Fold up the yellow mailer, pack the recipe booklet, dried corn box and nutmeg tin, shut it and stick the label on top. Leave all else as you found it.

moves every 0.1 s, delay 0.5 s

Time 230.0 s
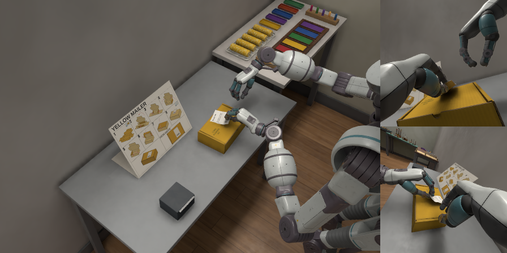C548 R569836607483596476414474456012t521541653i530575654m506575654e705822614 L558848578439560552561577483000t522450653i530432653m506436654e621866433

hold
hold
hold
hold
R483504487505493497500 L500499500500502500500
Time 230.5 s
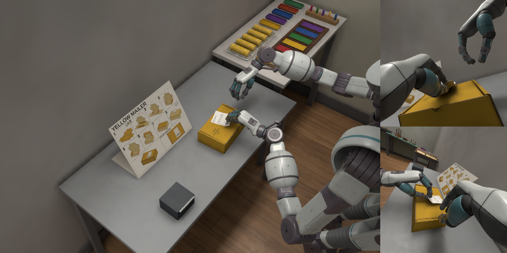C548 R569836607483596476414474456012t521541653i530575654m506575654e705822614 L559849578439559552560578483000t522450653i530432653m506436654e622866433

R466507474511485495500 L499499499500505500500
R449510461515478493500 L497500497500507500500e484494484
R446513459516476492500 L496502495500508500500
R453514463515479493500 L498501496500508499500
R467516473512484495500 L500500496500507499500
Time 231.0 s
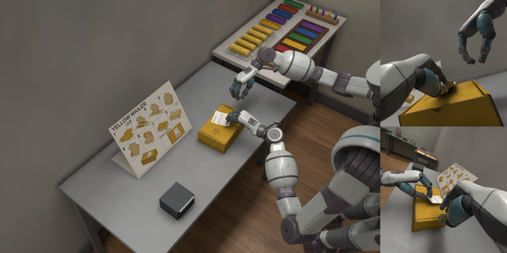C548 R569837607484596476414474456012t521541653i530575654m506575654e703822614 L559849578439559552560578482000t522450653i530432653m506436654e621866432

R484521486506491498500 L501498498501505500500
R495524495502497500500 L501499500
R500524501 L500501501500501500500
R499516501
R498510502 L499500500
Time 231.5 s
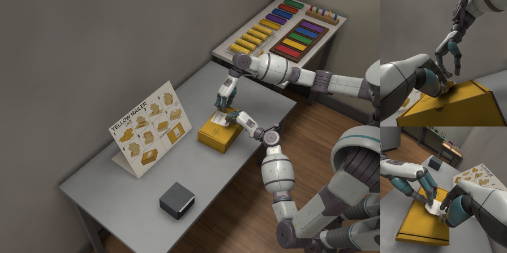C548 R548843590499600496432496426013t521541653i530575654m506575654e673814609 L558850577445559558558578476000t522450653i530432653m506436654e616864426

R497511503m500501501
R495512505 L498501500
R494512506m500502502 L498502501
Rt496502500i500500501
Rt496503499i500499500m500502501 Li500502500
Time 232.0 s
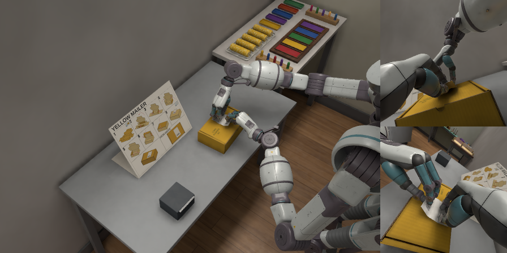C548 R544852587501600501438501421012t522541653i530574654m506573653e666815605 L559849577447559561557578474000t522451653i530433653m506435654e613863424

Rt497507498i500497499m500501500
Ri500497499m500500501
Rt498504499i500498499 Lt499493498i500501499m500504498
Rt498504499i500497499 L498499500t500498499i500500499m500501499
Ri500498500m500501501 L498498500t500501500i500499500m500500499
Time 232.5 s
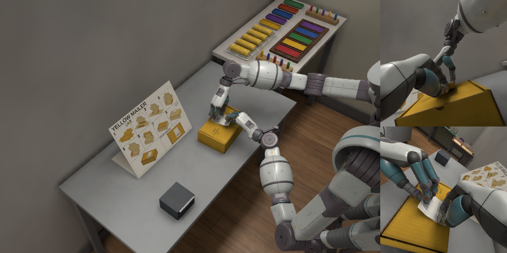C548 R542852588501600502438502421012t525541653i530574654m506572653e664814604 L559850577447559561557578474000t523452654i530435653m506434655e613863424

Ri500499500 L497498500m500499500
Rt498502500 L498498501
Rt498501500i500501500 L498498501i500499500
Rt498500500m500502501 L499498501t499502500i500497500m500497500
Ri500502501 L500498500t499507499i500492500m500492499
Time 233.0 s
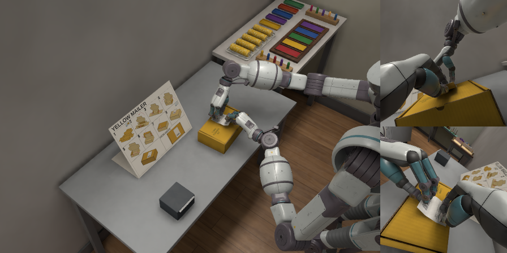C548 R542852588501600502438502421007t523544652i530572653m506572653e664815604 L559849577447559561557578474000t523452654i530435653m506433655e613863424

Rt498498500 L502498498t498511498i500488501m500488499
L505498497t498511498i500488501m500490500
Rt498498501i500503501 L507498495t499508498i500493501
L508498495e500500494
Rt498499501i500503501 L508498495i500501501
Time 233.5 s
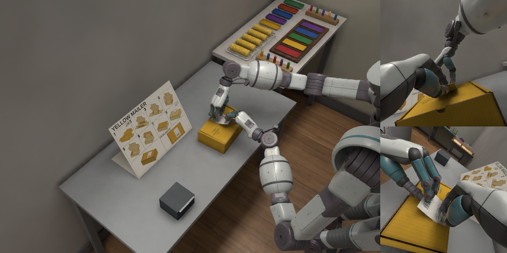C548 R542852588501600502438502421006t523545652i530571653m506571653e664815604 L558848577447559561557578474001t523454654i530433653m506432655e613863424

Lt501499500
Lt501498500
Rt496498500i500503501 Lt501497500
Rt496497500 Lt501497500
Lt501497500
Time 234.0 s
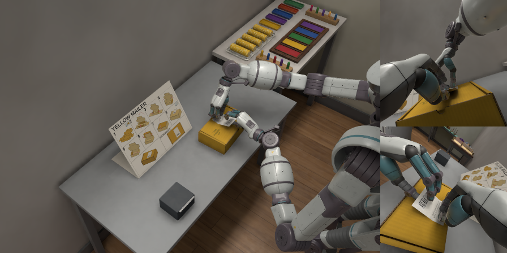C548 R542852588501600501438501421005t525545652i530570653m506572653e664815604 L559848576447559561557578474028t520468652i530420654m506420655e614863423

R500510502 L502500499t502497500
L503500499
Rt497499501 L504500499
Ri500502501 L504500499
Rt497500500
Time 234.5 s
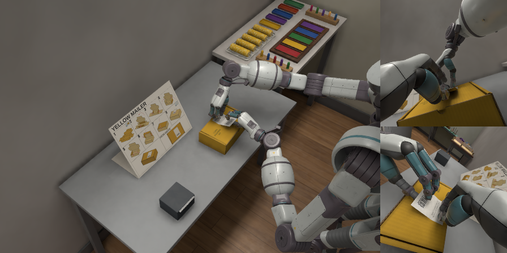C548 R542852588501600501438502421006t525545652i530570653m506572653e664815604 L561847575447559561557578474025t520466653i530421655m506420655e614863422

Rt497499500 Lt500500501
Rt497498500i500502501
Ri500503501
Rt498498501 Lt499500500
hold
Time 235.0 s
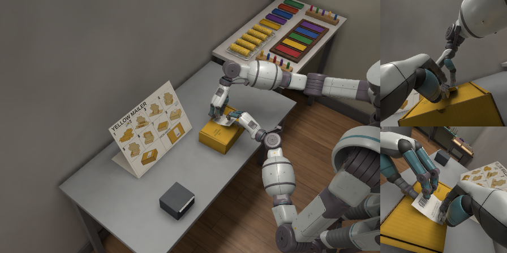C548 R542852588501600501438501421005t524545653i530571654m506572653e664815604 L562847574447559561557578474022t522463653i530421655m506420655e614863421

L498502501
Rt498497501 L498503502
hold
hold
hold
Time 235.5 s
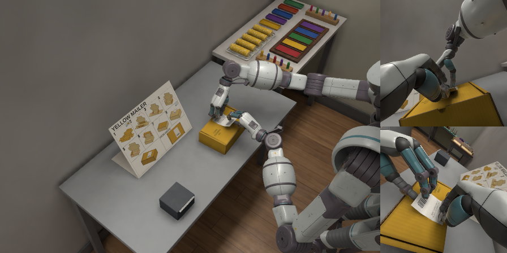C548 R542852588501600501438501421005t524545652i530571653m506572653e664815604 L562847574447559561557578474022t522463654i530421655m506420655e614863421

R501510501 L505499493t500501500i500498500m500499500
R502509500 L511497486i500499500
R503509499500501499500i500503501m499502501 L513496481t500504500i500496500m500496500e505499480
R504508498t498495501i500504501m499503501 L508494478t500507500i500493500m500493500
R507508497500501500500i500505501m500504501 L496490469t500510500i500490500m500490500
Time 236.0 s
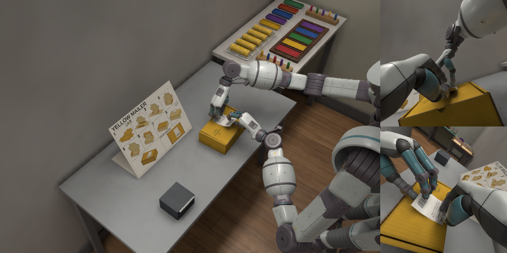C548 R542852588501600501438502421005t524546653i530571654m506572653e664815604 L562847574447559561557578474022t521463653i530421655m506420655e614863421

R510508495 L483486460t500510500i500490500m500490500e485486460
R514508492t500491501i500508501m500506501 L473483452m500494500e477478451
R517508489t501493501i500506502m500504502 L468481449t500499500i500502500m500502500e475473447
R520508487t501490500i500510501m500507501 L467481451t501500500i500501500m500501500e477470449
R521508486t501494500i501508502m500505501 L467482455t500503500i500497500m500497500e478469452
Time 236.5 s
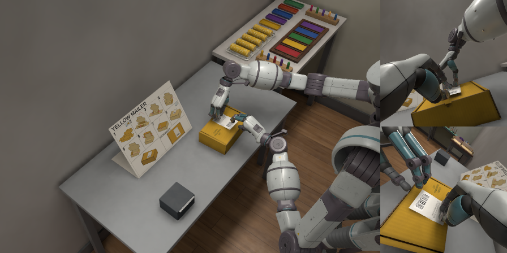C548 R543852587501600502437502422007t521545652i530572654m506573653e666815604 L566844564447559561557578474036t521470654i530414655m506413655e616862411

R522508487t501493500i501511501m500508501e520507505 L466482457t500508500i500491500m500491500e479466455
R521508487t501499500i501509501 L465482457t500511500i500489500m500489500e481463455
R518508489t500499500i501511501m500508501 L466483459t500512500i500489500m500489500e483462458
R513507490i501509501m500507501 L469485463t500512500i500489500m500489500
R508505494t500496500i501513501m500511501 L474487470t500511500i500490500m500490500
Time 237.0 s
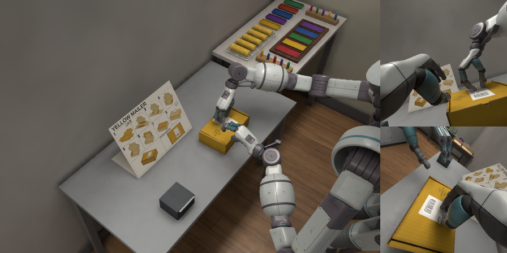C548 R549852583500600502437501422021t521536653i529577654m506578654e672818606 L553836541448559562557578474044t521474654i530410655m506410655e607852390

R505499496t500498500i501512501m500508501 L480490477
R502485498t500495500i500513501m500510501 L488495487
R502471501t500493500i500509500m500510501
R508466509499503501500t500490500i499504500m500506500
R519474518498506503500t500489500i499502500m500505500
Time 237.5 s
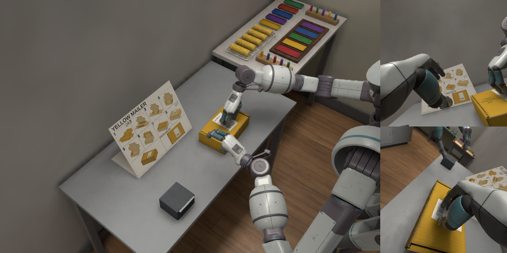C548 R558853578500600502437501422034t522532653i530586654m506587654e681821608 L536826519448559562557578473079t521492654i530392655m506392655e597830365

R531479531497510506500t500488500i499504500m500505500
R540481542497513508500t500489500i500506500m500506500
R547483551496515509500t500493500
R551485555496516510500
R550487554496516510500
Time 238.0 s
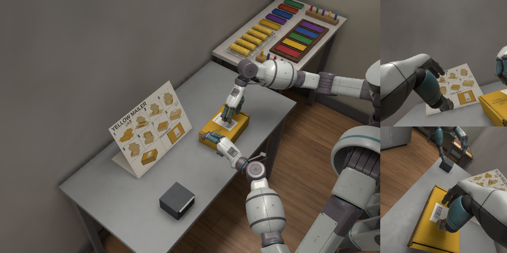C548 R560842579500600501435500424056t521523653i530599655m506599655e681818610 L532825516448559561557578474086t521495654i530389655m506389655e596827362

R547489550497516509500
R538491541497513507500
R529494532498510506500
R516498517
R506500507500502501500
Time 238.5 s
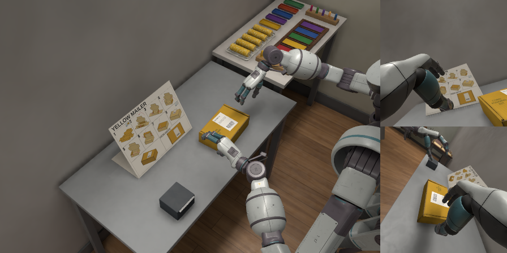C548 R583832605482598497419483444073t521511653i530605655m506605655e719817618 L533825516448559561557578474086t521496654i530389655m506389655e596827362

hold
hold
hold
hold
L501500500
